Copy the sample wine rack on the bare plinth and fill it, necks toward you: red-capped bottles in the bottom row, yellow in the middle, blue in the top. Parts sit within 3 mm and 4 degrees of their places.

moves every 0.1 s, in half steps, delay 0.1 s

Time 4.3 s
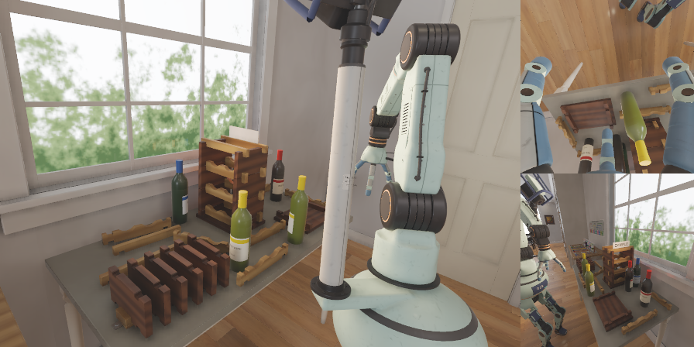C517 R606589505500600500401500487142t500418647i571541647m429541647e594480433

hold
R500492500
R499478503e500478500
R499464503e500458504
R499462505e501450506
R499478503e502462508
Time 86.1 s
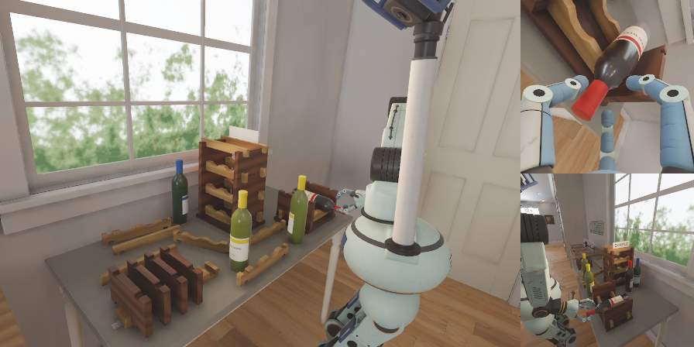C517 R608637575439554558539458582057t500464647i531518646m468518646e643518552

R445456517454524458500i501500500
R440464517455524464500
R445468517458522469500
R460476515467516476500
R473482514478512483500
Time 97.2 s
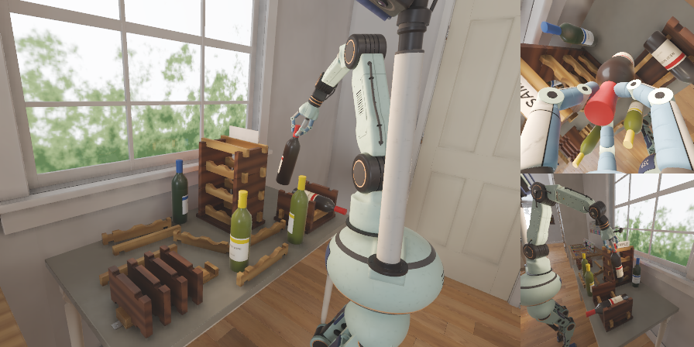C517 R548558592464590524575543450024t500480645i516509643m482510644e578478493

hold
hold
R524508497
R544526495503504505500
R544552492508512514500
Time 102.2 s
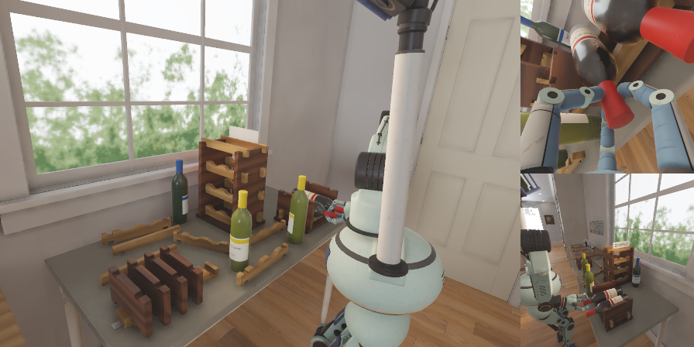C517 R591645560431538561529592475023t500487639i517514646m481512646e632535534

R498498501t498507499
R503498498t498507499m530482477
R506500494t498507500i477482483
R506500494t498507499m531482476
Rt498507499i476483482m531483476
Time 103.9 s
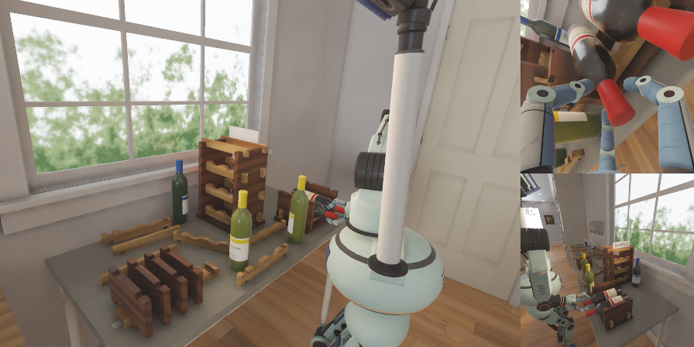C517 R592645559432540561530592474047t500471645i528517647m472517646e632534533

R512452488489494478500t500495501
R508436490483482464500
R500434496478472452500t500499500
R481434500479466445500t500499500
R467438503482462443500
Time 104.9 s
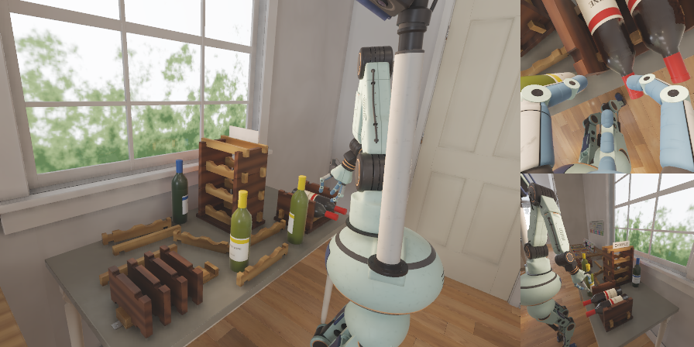C517 R584618556470593522594533491058t500463646i532518647m468519646e589483504

R463458504506468459500
R457452502506464471500
R447440501505454481500
R439426499502442492500
R431418497499434498500
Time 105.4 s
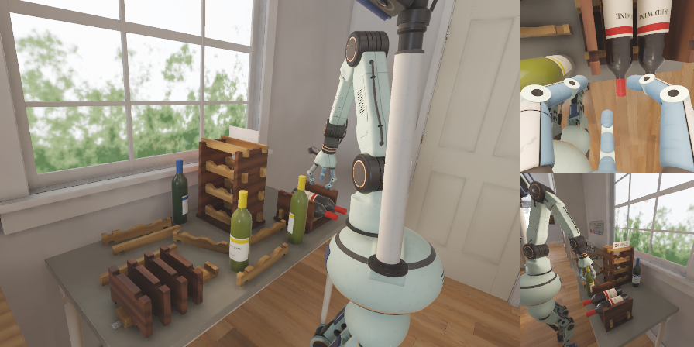C517 R572604557495598522596499527058t500463646i532518647m468518646e577476488

R423418493498430501500
R415432483498430501500
R411474472498430501500
R409518466498430501500
R415556467497430502500
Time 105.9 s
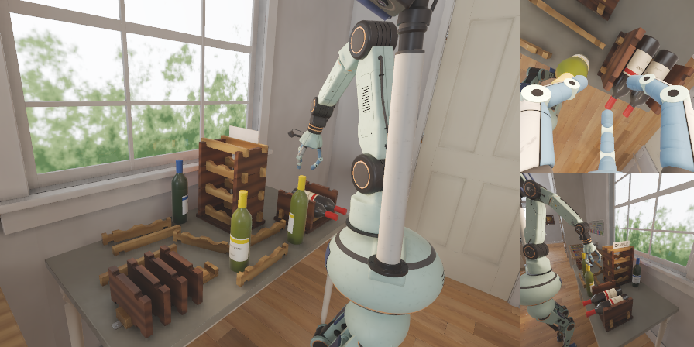C517 R550586552485598515561497579058t500463646i532518647m468518646e576472476

R422580472498430504500
R427590476499430503500
R430592477498430501500
R435594478498432501500
R440598482499430503500
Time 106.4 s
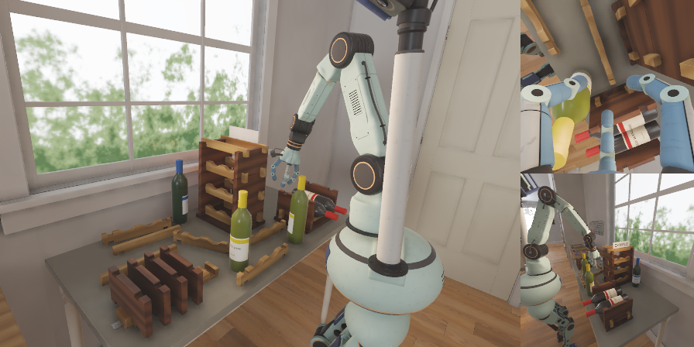C517 R528606545480598502498498600058t500463646i532518647m468518646e564480491

R447606483499430503500
R457608486498432501500
R470610490498438501500
R482602494499448503500
R493578497499468503500
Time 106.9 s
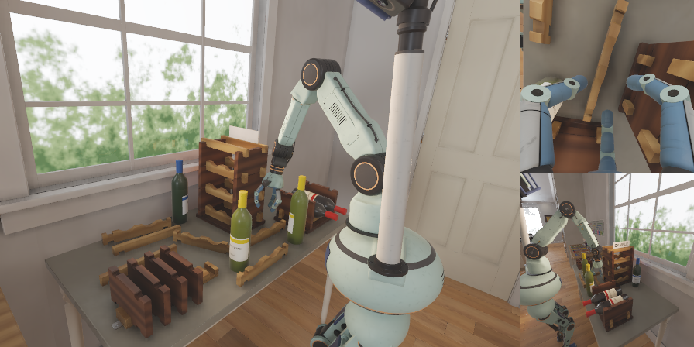C517 R515635540483598488439499579058t500463646i532518647m468518646e548499509

R499552498
R502526499
R502508499500500500500
hold
hold
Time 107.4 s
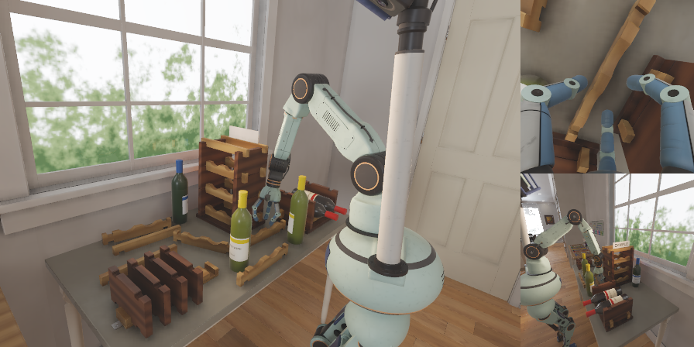C517 R514647540484598485428498569058t500463646i532518647m468518646e543508516

hold
hold
R500502500
hold
R498502501
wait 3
R498522501t500505500i496498500m504498500
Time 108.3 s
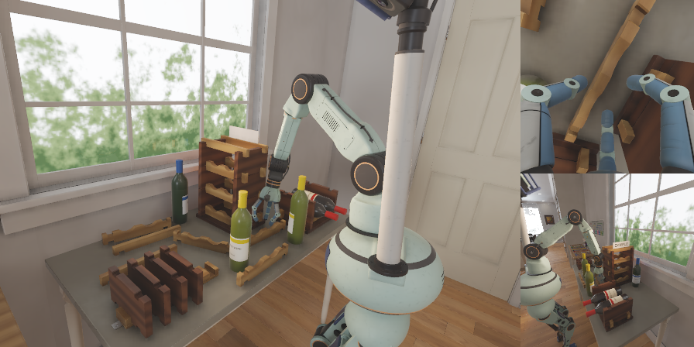C517 R514647540484598485428498569058t500463646i532518647m468518646e543508516

R497544502499500498500
R497552502t500501500i499499500m501499500
R497548499t500505499i493496498m507496498
R500542500t500504500i496498500m504498500
R500534500i496498500
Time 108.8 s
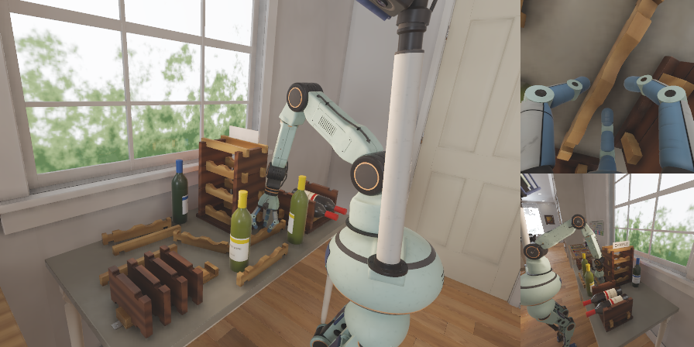C517 R513658540484598485428499569049t500467646i528516646m472516646e540517520

R500520500t500503501i497498501m502498501
Rt500504499i495497499m505497499
Rt500512496i485491494m515491494
Rt500502499i498499499m502499499
Rt500505499i494496498m506497498
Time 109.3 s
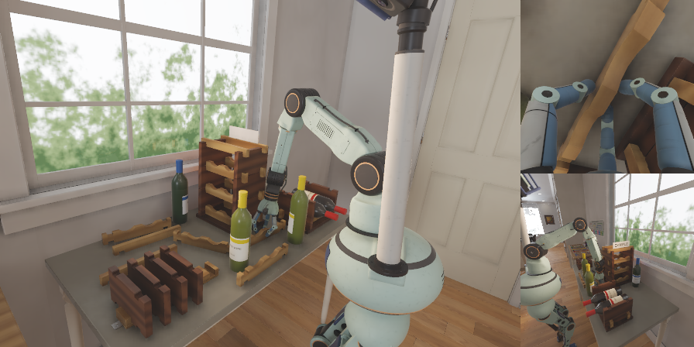C517 R513663540484598485428499569029t500476645i518511645m481511645e539521522

Rt500512495i489492494m510493495
Rt500517493i482489490m517489490
Ri486490491m514490492
Rt500518492i488490492m512490492
R500500500499500498500t500519492i492490495m508490495
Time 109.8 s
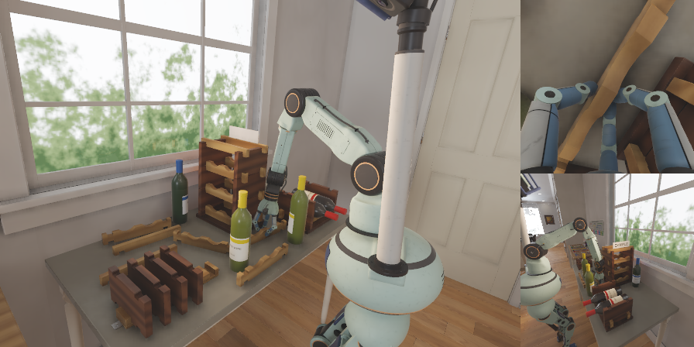C517 R513663540484598485428499569014t500478645i507509641m492509640e539521522

Ri493489495
Ri493488494
R500494500
R500468500m507488493
R502436499503500501500
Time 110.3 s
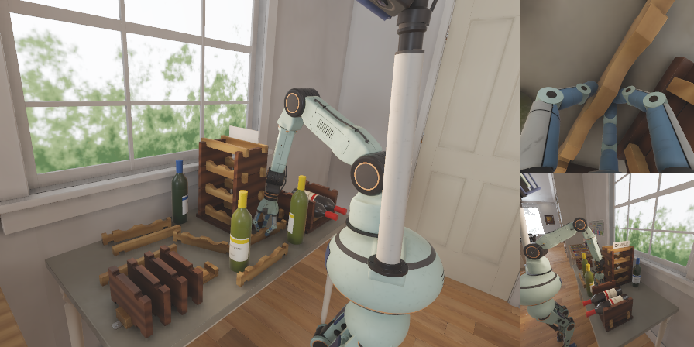C517 R513662540485598484428500569013t500478646i506509641m493509641e539521522

R504404502
R505384504503500501500i494487494m506488494
R508376505504500500500
R511376507504500500500
R519378516504500500500
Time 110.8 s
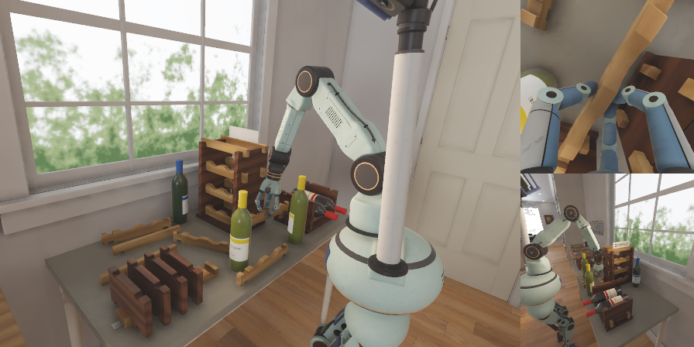C517 R514635541484598488428497569013t500478646i506509641m493508641e547500510

R527380526506498499500
R537382534506498499500t500519491i495486494m506487494
R544392541506498499500
R556420562501496497500
R567458581495496496500
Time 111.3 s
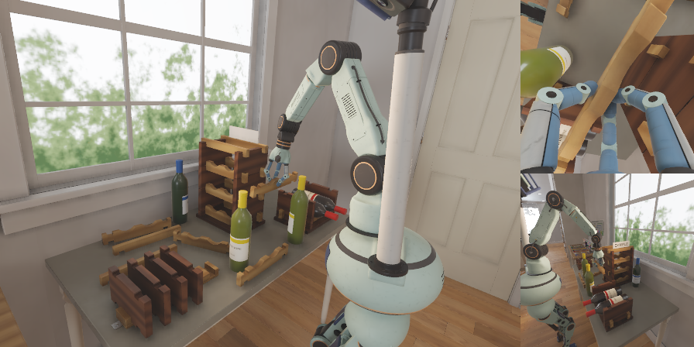C517 R523603549484599494427492568013t500478646i506508642m493508641e561483495

R571494598493496497500m504487494
R567520604493496497500
R565536603492496495500
R563542604492496495500i496486494
R557546603493498497500
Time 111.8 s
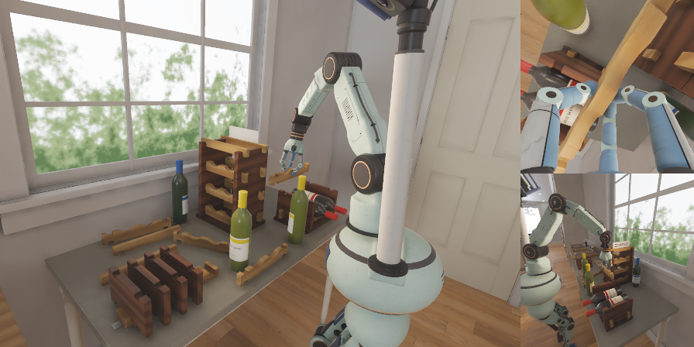C517 R542602574488598487424499565013t500478646i506508642m493508641e567492512

R553552603493498497500
R548556599495498499500
R540558586496500498500t500520490i497486494m503487495
R525550557499500498500
R509538527
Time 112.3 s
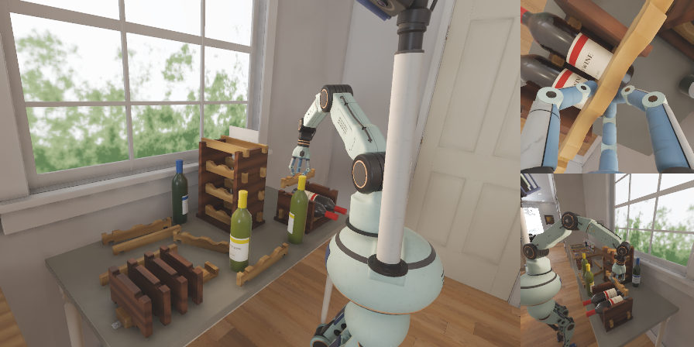C517 R556616601490597480423506564013t500478646i506508642m493508641e572518536

R502520511
R499504503i498486495m502487495
hold
hold
hold
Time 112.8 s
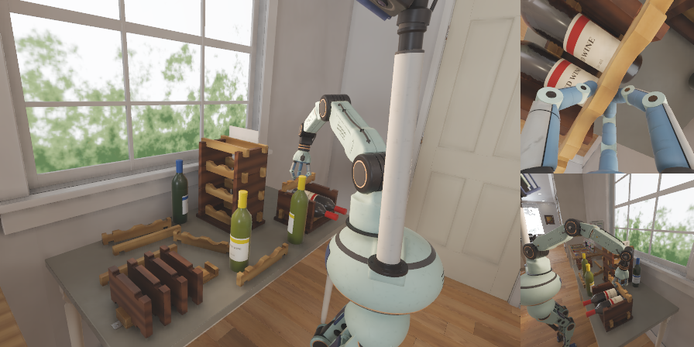C517 R558621605490598480423505564013t500477646i506508642m493508642e573524539

R500504500
R500508500i499485495
R498510501501502502500
R498510501m501487496
R500512500500500500500
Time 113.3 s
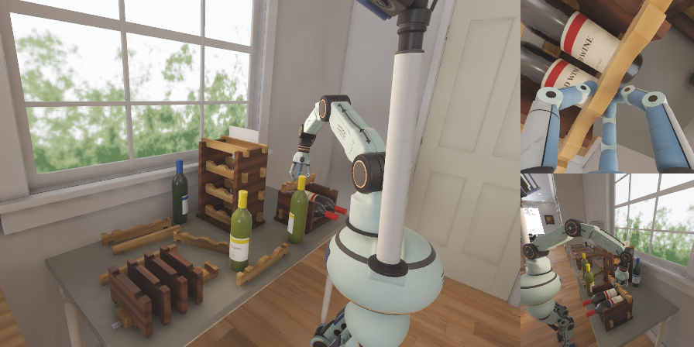C517 R557623605489598481424504565013t500477646i506508642m493508641e573525539

R500512500
R500510500i500485496
R500510500
R500510500
R499510498
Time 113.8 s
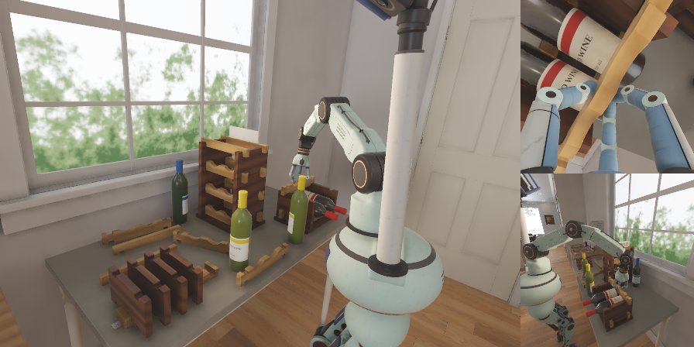C517 R557626605490598481424505564013t500477646i507508642m493507642e573527540

R499510498t500521489m500487496
R499510498
R498508501
R498504501
hold
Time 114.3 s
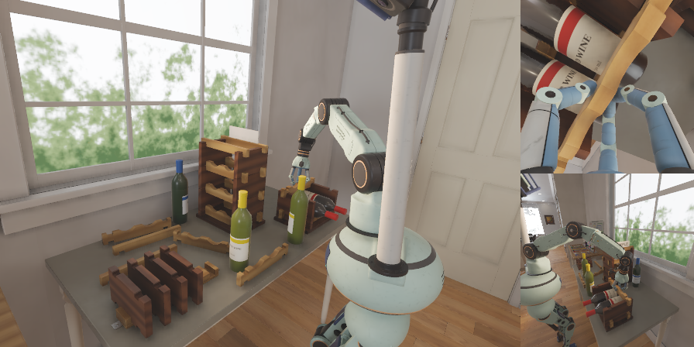C517 R557628605490598481424505564013t500477646i507507642m492507642e573528540

hold
R500500500
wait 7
Rt500518492i499491497m501492498
Rt500507497i500496499m500496499
Rt500499500i501500500m499500500
Rt500497500i503501500m497501500
Rt500496500i504502500m496502500
hold
Rt500499500
Rt500502500i507503502m494502502
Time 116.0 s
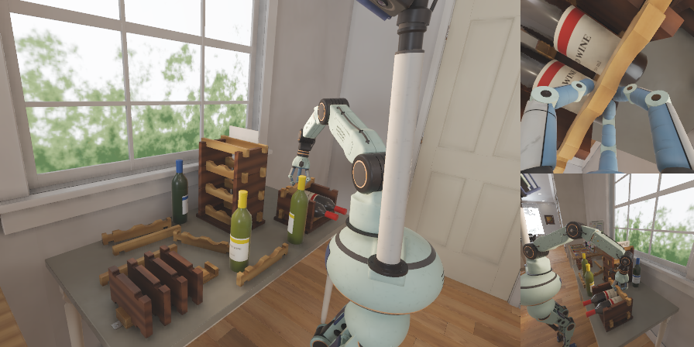C517 R557628605490598481424505564021t500472646i510509642m489509642e573528540

R500496500t500498500i513505503m488505503
R500476496500502500500t500496500i514506504m487506504
R494452487501508497500i511504503m490505503
R485434460501522495500m494503502
R474426429503538493500
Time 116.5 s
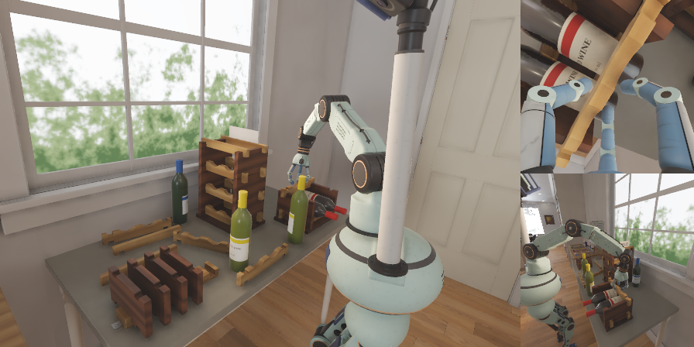C517 R557623604490598481425505566043t500469646i524515646m476515646e573523538

R467428410502548492500
R466434401502552492500m499500500
R462438399500552493500m499500500
R462438399500550493500
R461440397501550495500
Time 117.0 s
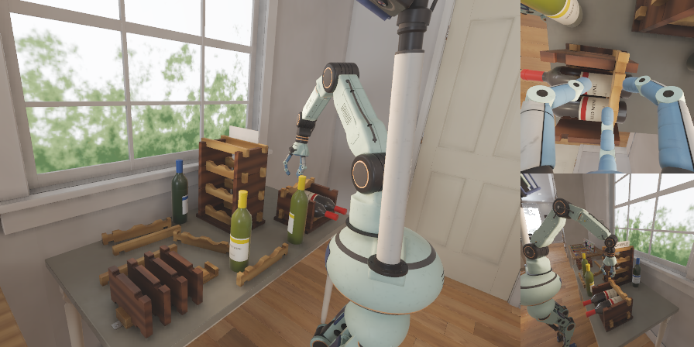C517 R548605580490599489461506592047t500468646i527515646m473516647e569495516

R460442398501548497500
R453448400501544497500
R446456402501538497500
R436464401502534499500
R431472404502530499500
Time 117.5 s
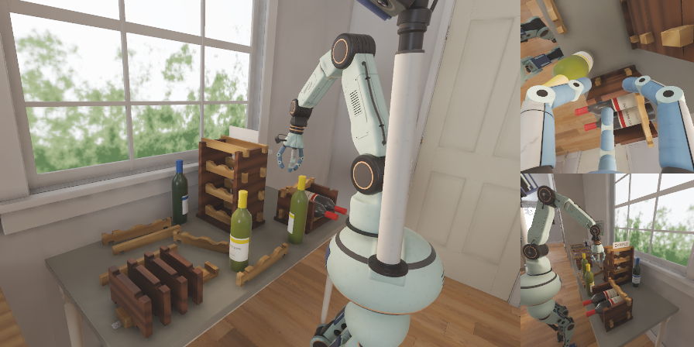C517 R536590552490599496504504600047t500468646i527515646m473516647e568478489

R425482407503526501500
R419494409503524501500
R417510412503522501500
R414524419503518501500
R411538423501516502500
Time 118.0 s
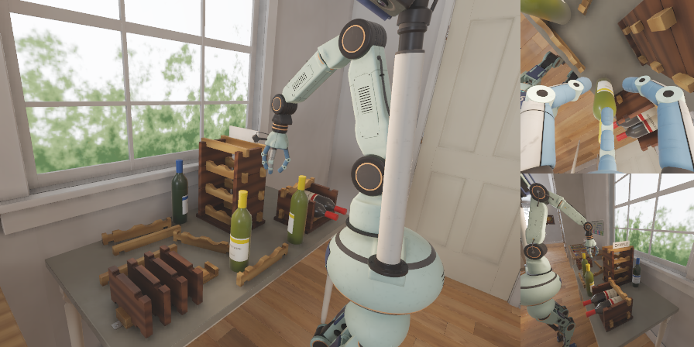C517 R515587527491600503529500596047t500468646i527515646m473516647e568473473

R409548431501514502500
R407560454501510502500
R405572473498504501500
R405580490496500498500
R408586499496498498500
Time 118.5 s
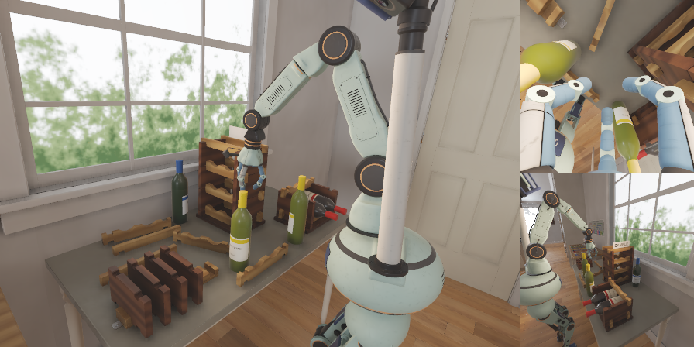C517 R490601511492599506539498592047t500468646i527515646m473516647e551480476

R414592505496496498500
R417596510496496498500
R421600513498494497500
R427600514497494495500
R432600515497492495500
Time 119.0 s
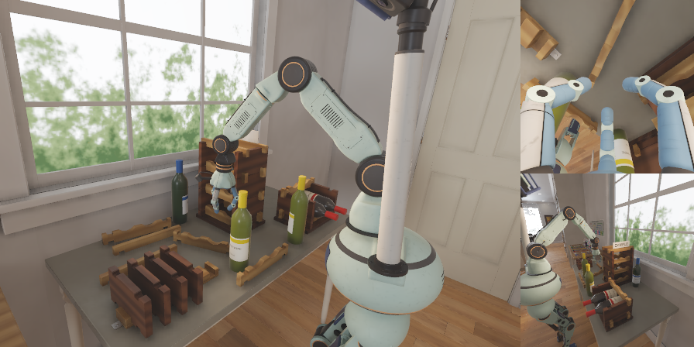C517 R467625512497600502537499593047t500468646i527515646m473516647e525501485

R439594516498492497500
R461574512499494498500
R481550507
R493528504
R498510501
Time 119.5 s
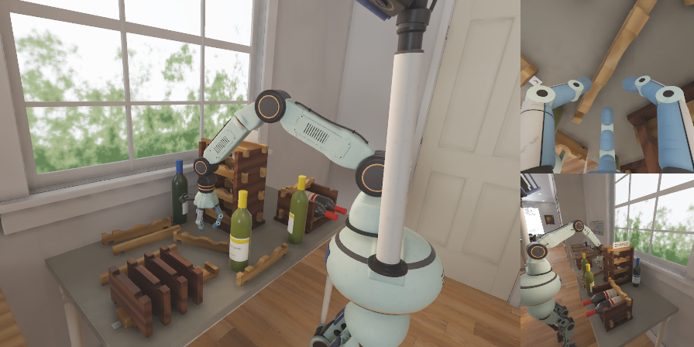C517 R454647515501600500532500595047t500468646i527515646m473516647e511524490

hold
hold
R501522502
R501544502
R498552501498498501500
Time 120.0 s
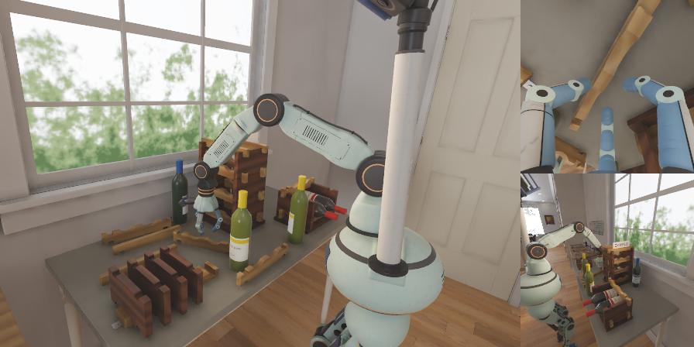C517 R454651515500600500532500595047t500468646i527515646m473516647e511526490

R498548501t500504500i496498500m504497500
R500540500501500502500
R502534499t500504500i496498500m504498500
R502520499i497498499m504498499
R500506500t500508498i490494496m510494496
